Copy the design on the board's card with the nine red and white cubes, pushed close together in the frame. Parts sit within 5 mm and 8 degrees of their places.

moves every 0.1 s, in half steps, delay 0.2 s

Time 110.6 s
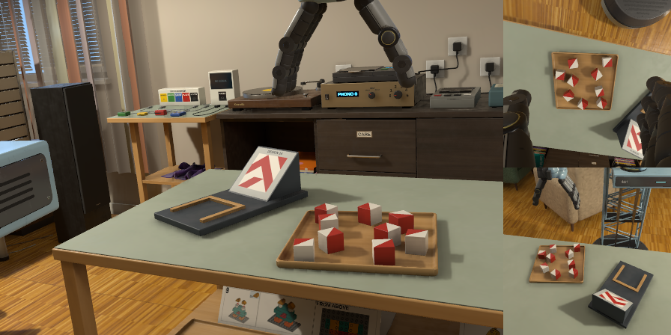C513 R534516455500600500405500532152t500408676i530590678m500590678r470590678e461382392

hold
Ri500503499r500503499
Ri500513494r500513494
Ri500520490r500520490
Ri500528483r500528483
Ri500522485r500522485
Ri500512491r500512491
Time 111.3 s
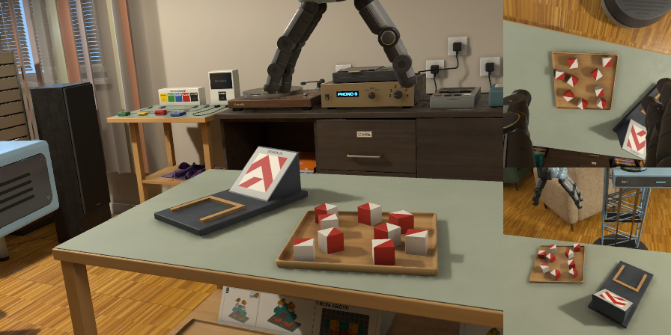C513 R534516455500600500405500532152t500408676i530605671m500590678r470605671e461382392

Ri500506494r500506494
hold
hold
R502504501500504500500t500504500m500497500
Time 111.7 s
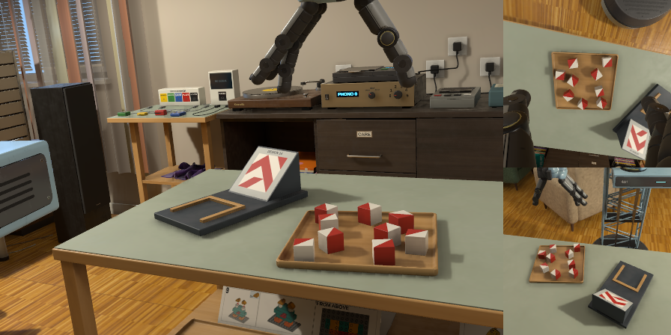C513 R534516455500600500405500532152t500407676i530621660m500590678r470621660e461382392

R504508500500508500500t500507500m500493500
R511518501500518500500t500510500m500490500
R515528502501528503500t500510500m500490500
R523542504501540503500t500510499m500490499
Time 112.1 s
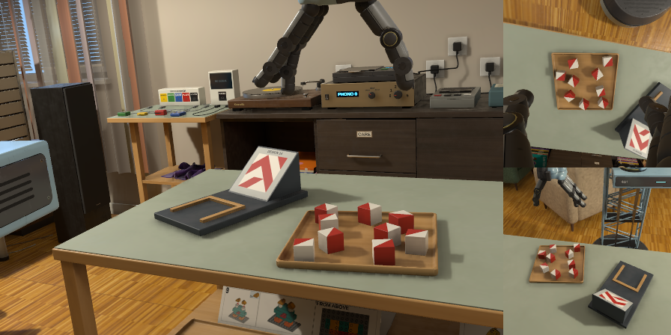C513 R534517456500600500406500535149t500413676i530619662m500585679r470619662e462383393

R530552503500550500500t500508499m500490499
R532558504500556500500t500507500m500489500
R535562503500560500500t500506500m500489500
R535564503500560500500t500507500m500489500
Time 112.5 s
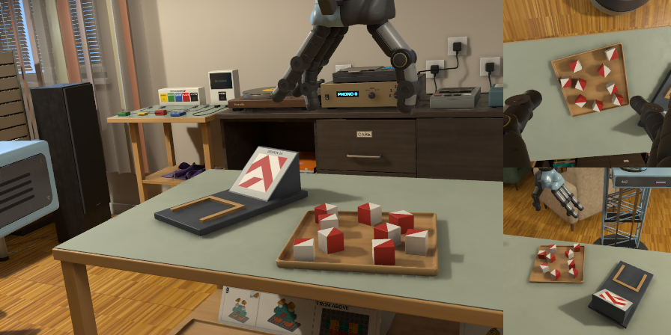C513 R539526456499600501421499561124t500424676i530619662m500571678r470619662e468386396

R536566504501560498500t500507500m500489500
R534564505503562499500t500508500m500489500
R535564503503562499500t500508499m500489500
R536566504501560498500t500509500m500488500
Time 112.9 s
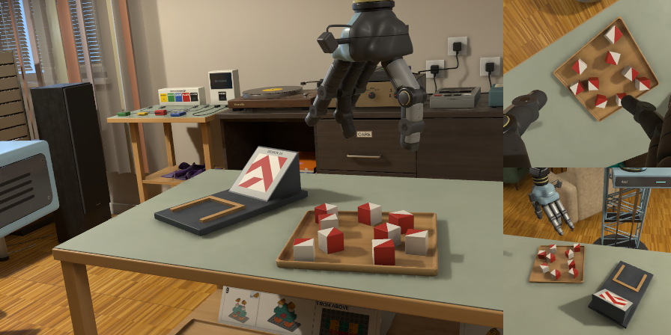C513 R546539457499600501453498588104t500431676i530619662m500558678r470619662e476393403

R534568505501560498500t500509500m500488500
R531568506501560498500t500509500m500488500
R535568503501558498500t500509500m500488500
R532566504501554498500t500509500m500489500
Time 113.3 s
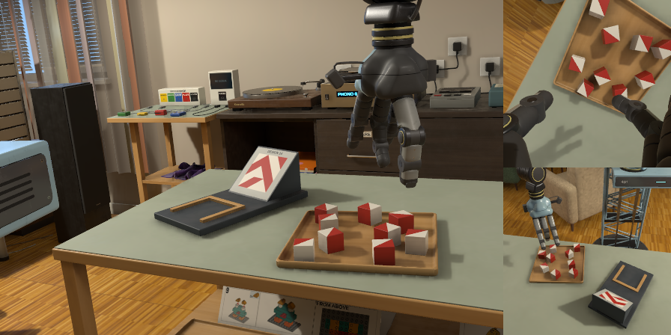C513 R554552458500600503495497600081t500440676i530619662m500544678r470619662e484401411

R528562504501548498500t500510500m500495500
R520552502501538498500t500511500m500496500
R515542502501528498500t500511500
R511528501500518500500t500512500
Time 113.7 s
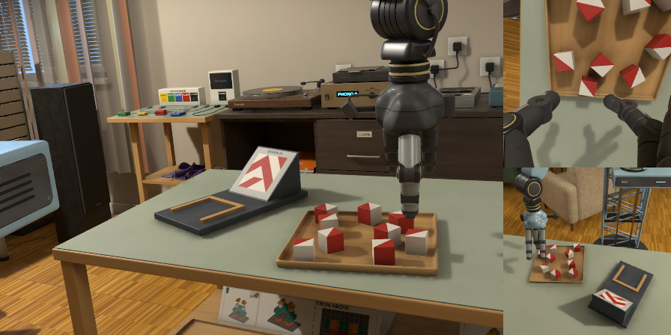C513 R560567459501600503534497594058t500452676i530619662m500534678r470619662e491411420

R504516500500508500500t500501500m500498500
R499506502t500508498i500504497m500486496r500504497
Rt500502500i500506495m500499500r500506495
Rt500505500m500503501
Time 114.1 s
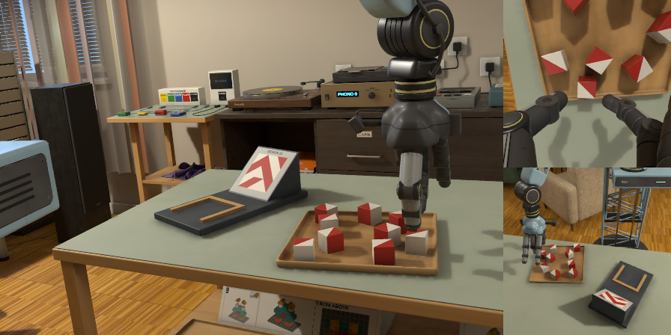C513 R562571459501600503541497591045t500460676i530620662m500529677r470620662e493414422

R500500500t500502500m500503501
Rt500503500i500501499m500504501r500501499
R500502500m500502500
R503508499t500502500
R503518499
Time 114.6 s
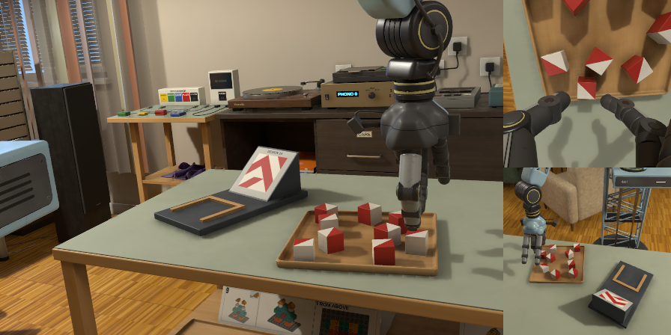C513 R561571459501600503541497591042t500465676i530624657m500530678r470624657e493414422

R501528498
R500534500i500502498r500502498
R500536500501500498500
R500532500
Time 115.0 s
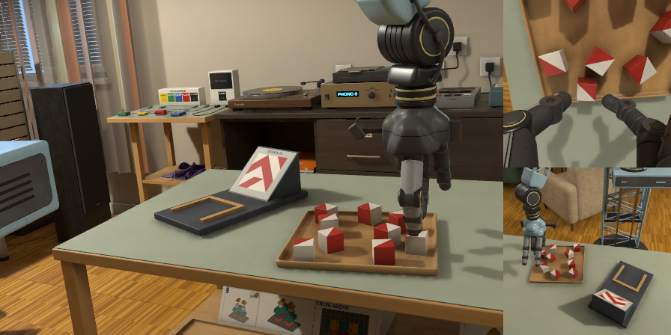C513 R562575459501600503541497591042t500466676i530623658m500531678r470623658e495418423

R498524499
R500512500
R500504500
hold
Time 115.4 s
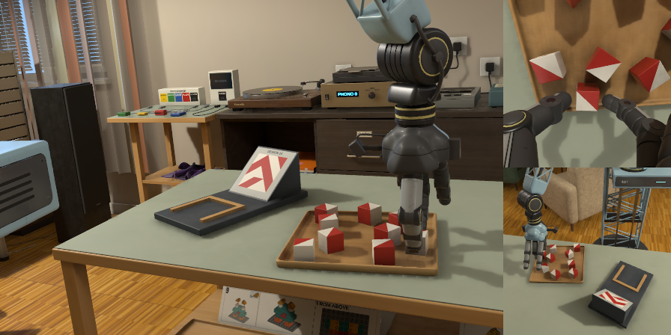C513 R562581459502600503541496591042t500466676i530623659m500532678r470623659e497420424

R500500500
hold
Ri500502498r500502498
Rt500503500m500496500
Rt500505500m500495500
hold
Rt500504500m500495500
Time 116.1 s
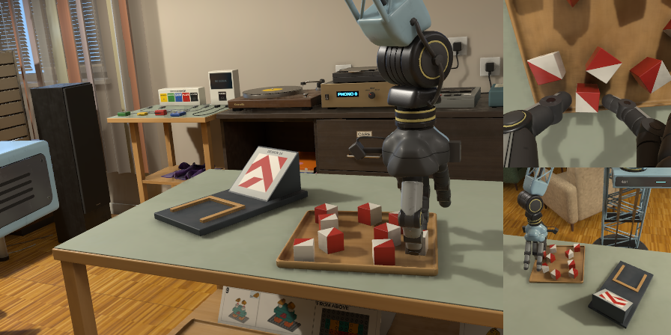C513 R562581459502600503541496591039t500467676i530622659m500530678r470622659e497421424

Rt500504500m500495500
Rt500504500m500495500
Rt500499500m500499500
Rt500502499i500501499m500496498r500501499
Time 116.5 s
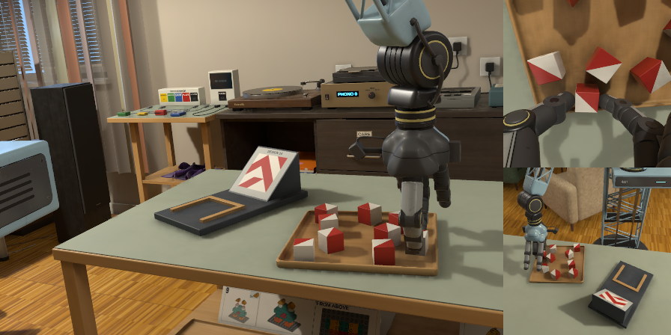C513 R562581459502600503541496591029t500472676i530622659m500525678r470622659e497421424

Rt500504499i500497502m500493498r500497502
Ri500494505r500494505
R500494500t500505499i500494505r500494505
R500486500t500505499i500496503r500496503
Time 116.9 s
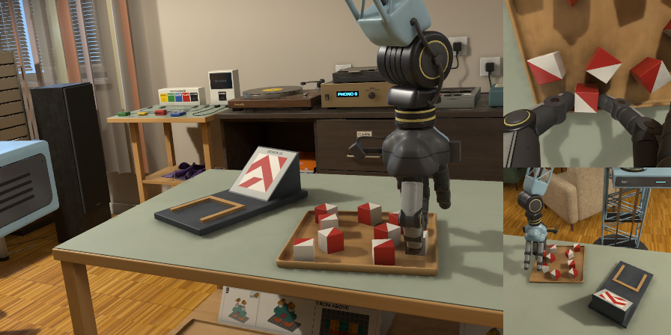C513 R562581459502600503541496591028t500472676i530618663m500523678r470618663e497421424

R500468500m500493498
R497450501500502500500i500498501r500498501
R483442514500512500500i500498501r500498501
R459444532499528502500i500497502r500497502
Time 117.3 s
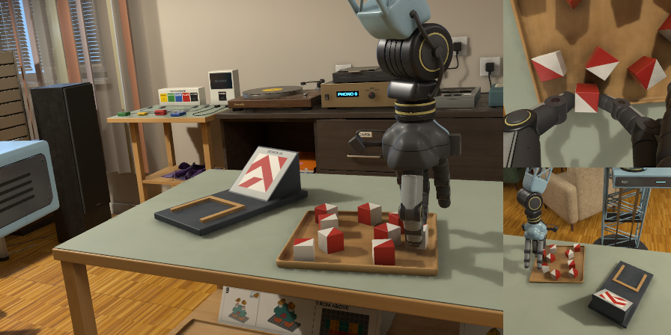C513 R562576459502600503541496591028t500472676i530612667m500524678r470612667e495417423

R437456552499542502500i500495503r500495503
R425466559500552500500
R419480562500556500500
R418484564500558500500i500496502r500496502
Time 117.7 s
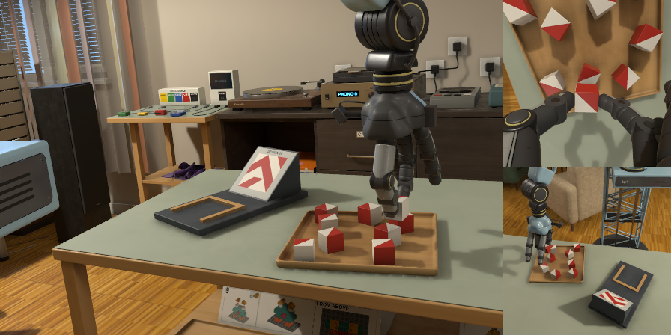C513 R551566467502600503563496577028t500472676i530607670m500524678r470607670e483409430

R417490566499556502500
R418492564499556502500i500496502r500496502
R418494564499556502500i500496502r500496502
R418496564500558500500
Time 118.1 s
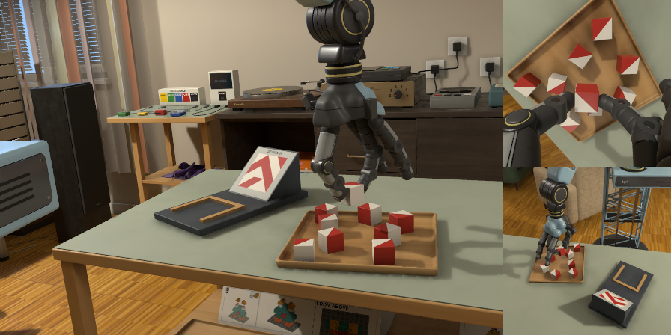C513 R535564480503600502589496546028t500472676i530603672m500524678r470603672e469406442

R417496566498556499500
R418498564498556499500
R417500566500556500500
R418502564500558500500
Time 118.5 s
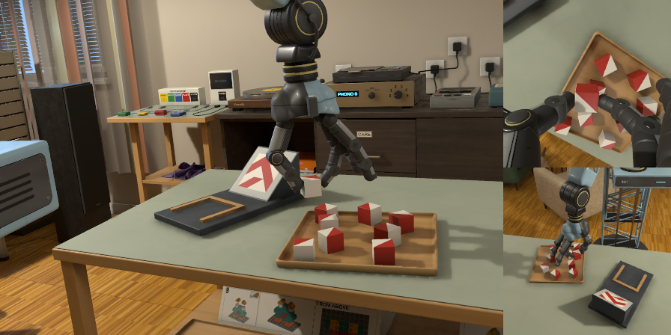C513 R518563493504600500600496508028t500472676i530601674m500524678r470601674e453405454

R418504564500558500500
R418506564500558500500
R418508564500556500500
R420508565500556500500
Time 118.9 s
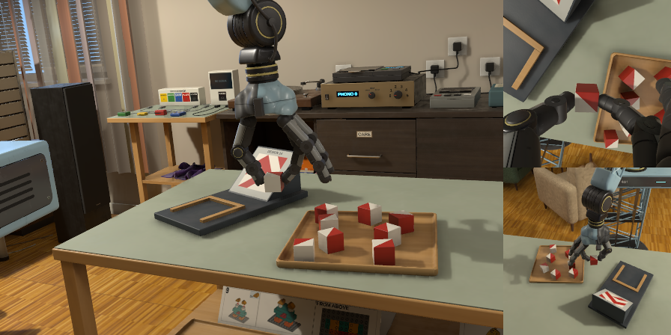C513 R502564506503600499595496468028t500472676i530601674m500524678r470601674e437407464

R424510561500554500500
R430512555500548500500
R445514545500538500500
R458516534500530500500
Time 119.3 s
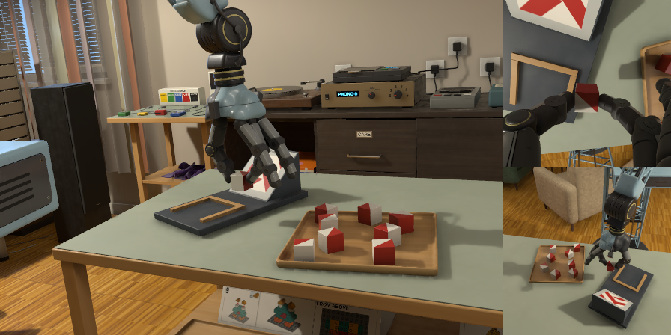C513 R487566519503600498577496436028t500472676i530601674m500524678r470601674e422412472

R475514520500520500500
R488508509
R496504503
R500502500502500501500
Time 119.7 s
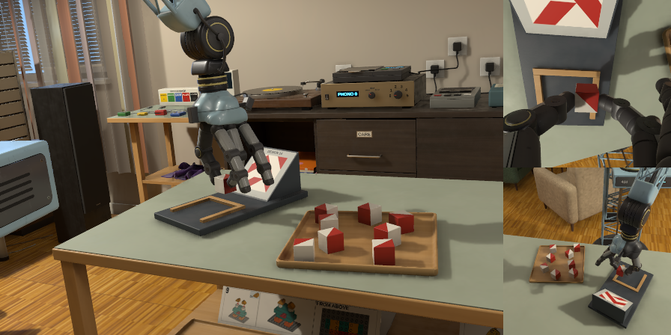C513 R480569523503600497566496425028t500472676i530601674m500524678r470601674e417415476

R500500500
hold
hold
R497500498
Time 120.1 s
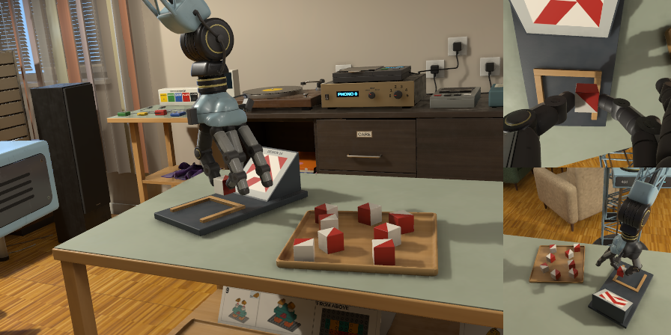C513 R480569523502600498566497425028t500472676i530601674m500524678r470601674e417415476

R495502497
R495506497
R498510499
R500518500
R500526500
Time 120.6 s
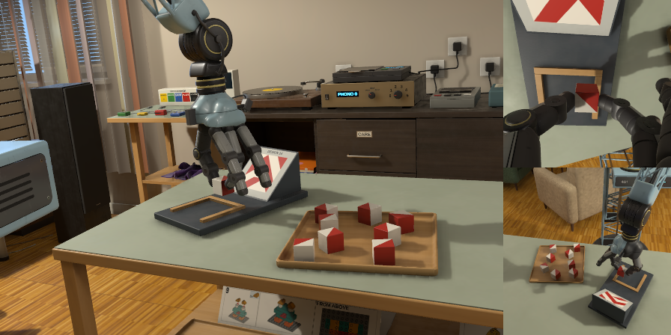C513 R479570523502600498566497425028t500472676i530601674m500524678r470601674e417415476

R500528500
R500528500
R503522499
R504516500
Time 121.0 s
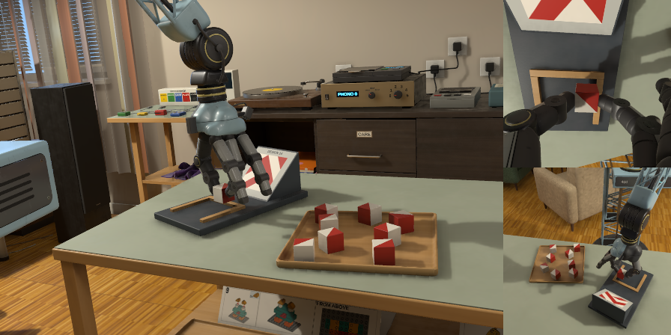C513 R480574523502600498566497425028t500472676i530601674m500524678r470601674e418418477

R504510500
R502508501
hold
hold
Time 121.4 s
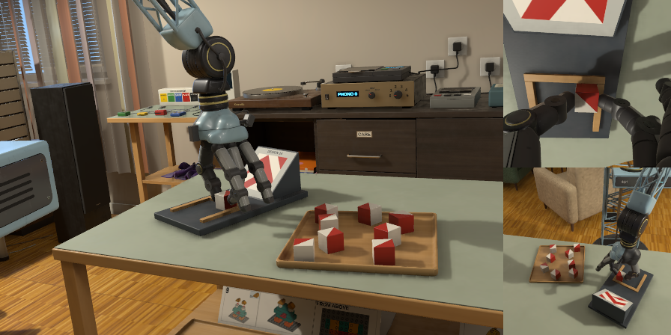C513 R480578523502600498566497425028t500472676i530601674m500524678r470601674e420420479

R501500498
hold
hold
Rt500502499m500496499
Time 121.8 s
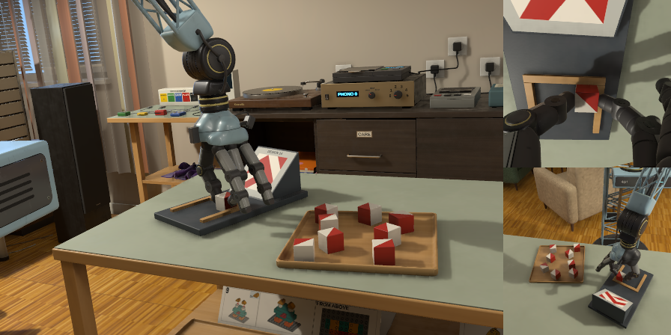C513 R480578523502600498566497425028t500472676i530601674m500524678r470601674e420420479

Rt500501500m500500501
Rt500499500m500501500
hold
Rt500499500m500501499
Rt500498500m500501500
Rt500496500m500503500
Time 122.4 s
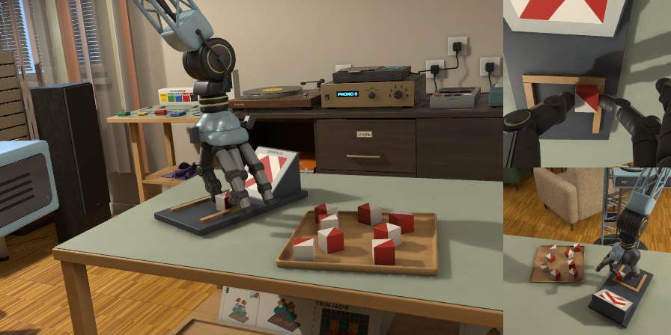C513 R480578523502600498566497425030t500471676i530601674m500525678r470601674e420420479

Rm500503500
Rt500498500i500508496m500504500r500508496
Ri500515491r500515490
R500494500t500501500i500516489r500516489
R500484500i500513490r500515489
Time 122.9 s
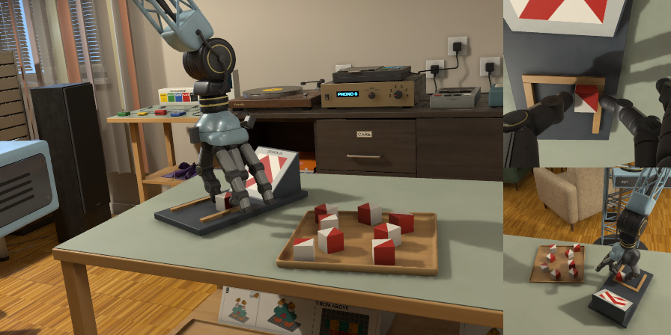C513 R480578523502600498566497425037t500468676i530602673m500528678r470602673e420420479

R504466497i500511492
R508448493r500507495
R528442479i500505496r500504497
R556450458498502499500
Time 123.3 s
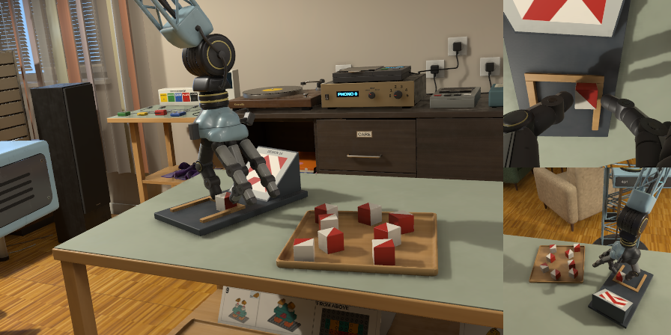C513 R481574523502600498566497425038t500468676i530621660m500530678r470621660e419417477

R583464439498504499500
R596476428500504500500
R598486424500504500500
R599492422500504500500r500501499
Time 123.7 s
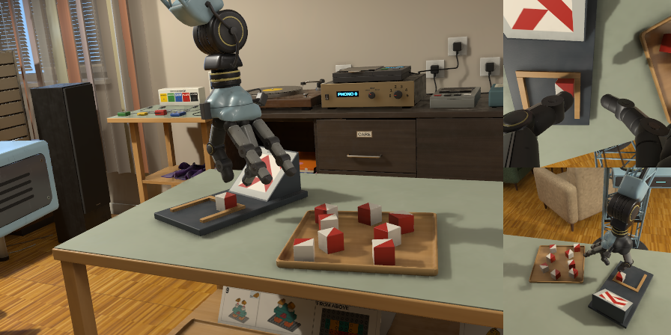C513 R493565514503600497564496424038t500468676i530624657m500530678r470624658e426411471

R599498422500504500500
R600500423500504500500
R600504423498504499500
R599508425498504499500
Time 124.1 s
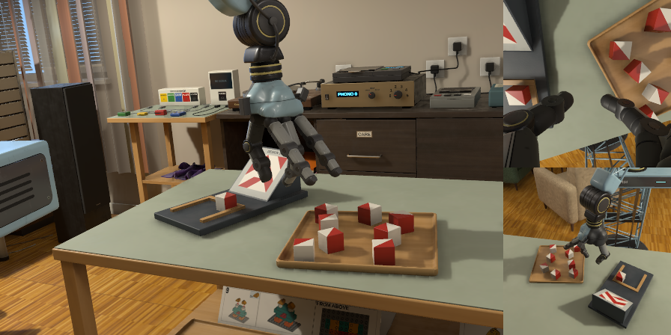C513 R512563498502600498562497422038t500468676i530624657m500530678r470623658e440410466

R599512422500504500500
R600514421500504500500
R594514427500504500500r500502498
R582516436501504498500
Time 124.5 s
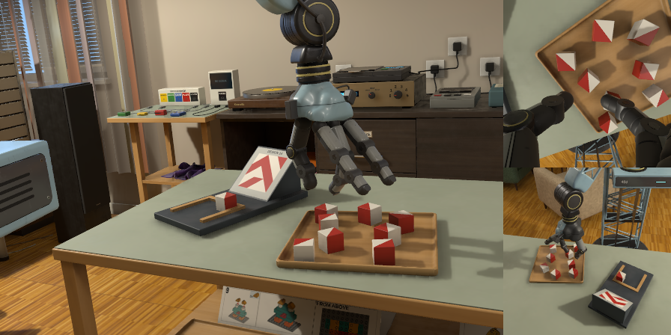C513 R533565483502600497560497420038t500468676i530624657m500530678r470623658e455414462

R569518447501504498500
R553520459
R534518473
R517512486
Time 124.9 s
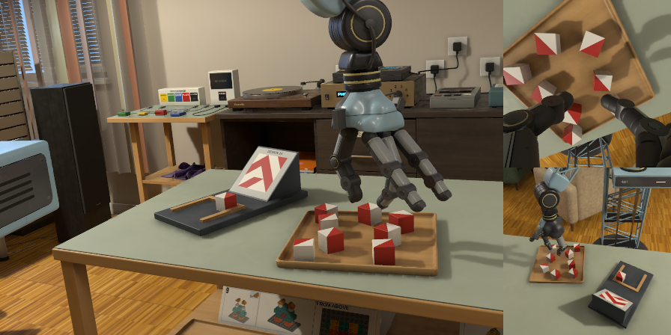C513 R548568470502600497558497419038t500468676i530624657m500530678r470623659e467418458

R505504496
hold
hold
R500508500498502499500t500498500m500502500
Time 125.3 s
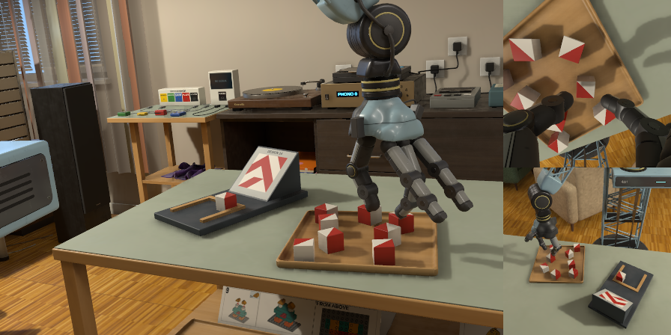C513 R552571468502600497558496419038t500468676i530624657m500530678r470623659e469419458

R500518500
R499530502
R500534500
R500536500
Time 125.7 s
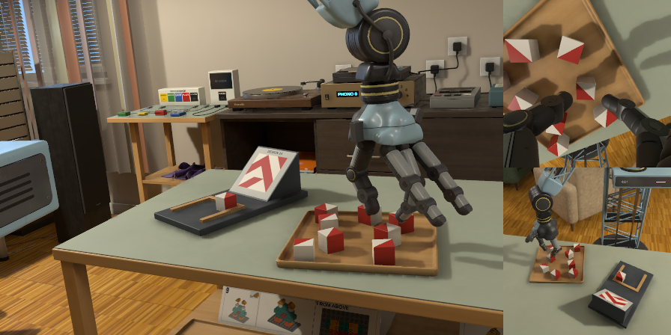C513 R552573468503600497558496418041t500467676i530624657m500531678r470623659e469421459

R500534500
R498526499
R500516500
hold
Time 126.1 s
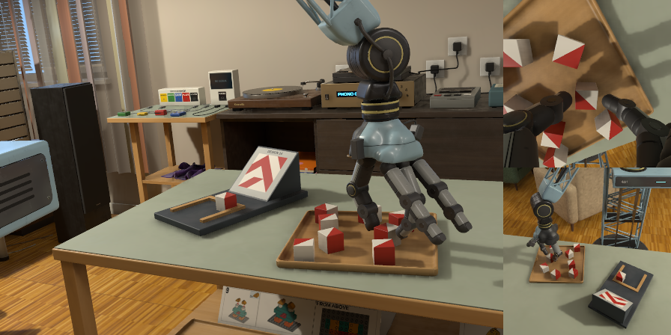C513 R552581468502600496558496418042t500467676i530624657m500532678r470623659e473425460

hold
hold
hold
Rt500504500m500496500r500502498
Rt500505500m500495500
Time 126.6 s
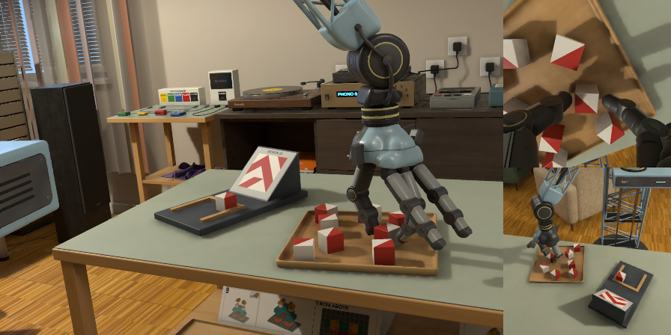C513 R552581468503600497558496418042t500467676i530624657m500532678r470623659e473426460

Rt500505500m500495500
Rt500505500m500495500
Rt500505500m500495500
Rt500505500m500495500
Rt500502499m500497499
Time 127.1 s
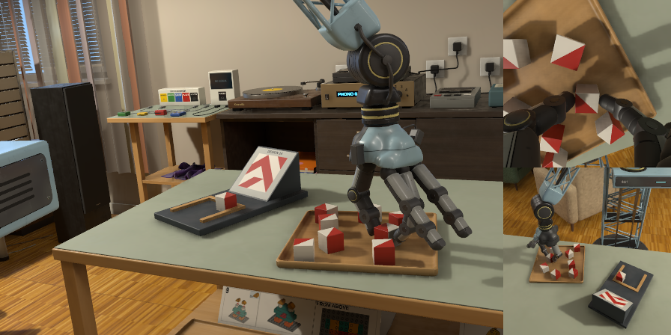C513 R552581468503600497558496418030t500472676i530624657m500526678r470622659e473426460

Rt500504498i500495504m500493497r500499500
R498496499i500493506m500492497r500495504
R497488501t500506498i500493506m500491497r500494505
R491474504i500492506m500492498r500496503
R481460513i500492506r500497502
